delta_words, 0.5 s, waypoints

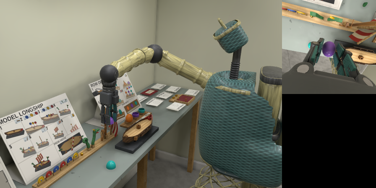R -144 568 1245, -1 100 0, 54 1 84, 40. Base. Camera 756, 1 33 94, 100 -2 0

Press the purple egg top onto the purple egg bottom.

R right 83 up 5 away 176 cw 5 tipright 1 close 3 B500500500
